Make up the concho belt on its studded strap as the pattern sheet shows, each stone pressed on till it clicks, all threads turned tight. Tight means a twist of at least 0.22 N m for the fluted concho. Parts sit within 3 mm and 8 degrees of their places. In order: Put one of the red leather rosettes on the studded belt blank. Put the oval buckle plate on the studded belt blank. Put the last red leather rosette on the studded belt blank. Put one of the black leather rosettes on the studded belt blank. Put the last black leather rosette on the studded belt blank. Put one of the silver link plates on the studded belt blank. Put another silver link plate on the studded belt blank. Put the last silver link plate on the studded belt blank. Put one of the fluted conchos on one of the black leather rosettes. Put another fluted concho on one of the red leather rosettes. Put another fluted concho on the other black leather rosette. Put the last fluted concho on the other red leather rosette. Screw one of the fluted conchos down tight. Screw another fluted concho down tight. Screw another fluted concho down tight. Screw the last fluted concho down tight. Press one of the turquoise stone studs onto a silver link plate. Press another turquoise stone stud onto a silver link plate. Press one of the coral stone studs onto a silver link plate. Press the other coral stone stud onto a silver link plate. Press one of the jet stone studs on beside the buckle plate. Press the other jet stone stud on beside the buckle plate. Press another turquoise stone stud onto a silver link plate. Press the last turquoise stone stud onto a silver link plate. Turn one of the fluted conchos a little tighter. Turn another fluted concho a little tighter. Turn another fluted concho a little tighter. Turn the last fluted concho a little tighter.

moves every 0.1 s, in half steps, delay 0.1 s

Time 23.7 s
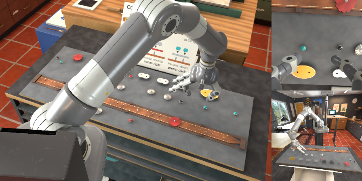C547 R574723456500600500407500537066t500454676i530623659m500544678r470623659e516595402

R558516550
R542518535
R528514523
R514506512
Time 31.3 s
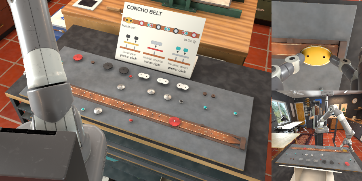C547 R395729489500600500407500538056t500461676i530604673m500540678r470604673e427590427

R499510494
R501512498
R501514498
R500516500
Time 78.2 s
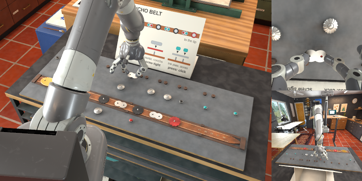C547 R496727493500600500407500537032t500471676i530597675m500527679r470600674e481589425

R382498458
R383500456r500498501
R385500457
R391500461
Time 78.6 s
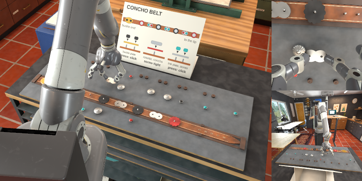C547 R470727484500600500407500537032t500471676i530595676m500527679r470597676e468582422

R407500467
R430500475
R452502482
R472500488
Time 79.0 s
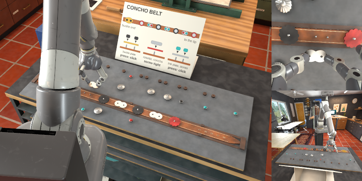C547 R451727477500600500407500537032t500471676i530595676m500527679r470596676e457578419

R489500495
R498500499
R500500500
hold
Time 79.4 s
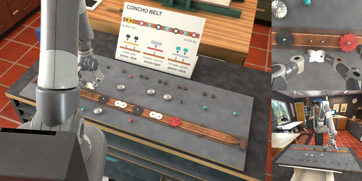C547 R449727476500600500407500537032t500471676i530595676m500527679r470596676e456578419

R497500493
R491504482
R487506472
R485508468
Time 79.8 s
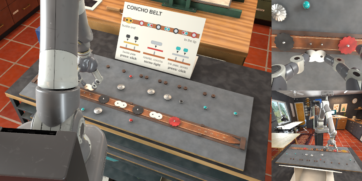C547 R447728473500600500407500537032t500471676i530595676m500527679r470596676e455577418

R489508473500502500500
R494508484
R497510493
R499512497
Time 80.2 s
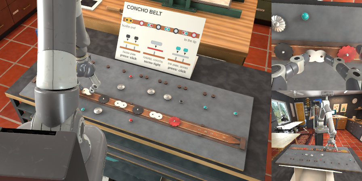C547 R445730469500600500407500538032t500471676i530595676m500527679r470596676e454576417

R500514500
R500516500
R500514500
hold
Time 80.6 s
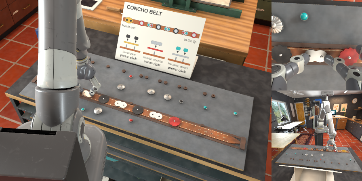C547 R445733469500600500407500538032t500471676i530595676m500527679r470596676e453578420

hold
hold
R500500500t500505498i500507497m500493497r500507496
Rt500500499i500520489m500499499r500519488
R500498500t500497499i500522486m500503499r500520488
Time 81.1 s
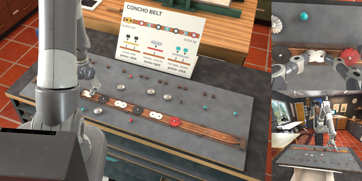C547 R445733469500600500407500538032t500471676i530599674m500527678r470600674e453578420

R500492500t500496500i500521485m500504500r500516489
R500488500i500513490r500512490
R500482500r500505495
R500474500r500503497
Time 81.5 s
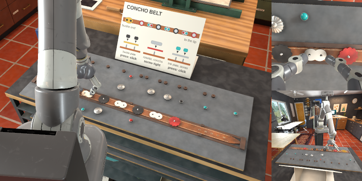C547 R445731469500600500407500538039t500468676i530624658m500530678r470618663e453577419

R500460500
R501450498r500504497
R501466498
R500490500r500506495
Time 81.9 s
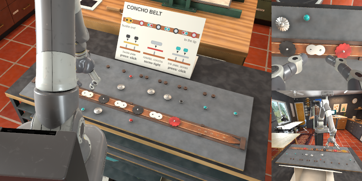C547 R445722468500600500407500538040t500467676i530625657m500531678r470617664e454573413

Rr500505496
Rr500505496
hold
Rt500491503m500509502
